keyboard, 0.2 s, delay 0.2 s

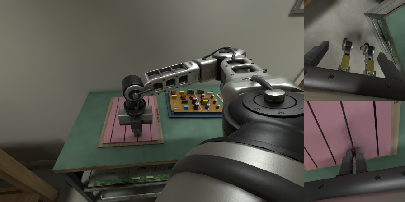R -55 424 318, 0 100 0, 100 0 7, 8. L -339 253 51, 0 100 0, 64 0 77, 110. Base. Head -50 40. Camera 1275, 0 64 77, 100 0 0

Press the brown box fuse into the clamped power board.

R> d2 r22 w3 e2 x8
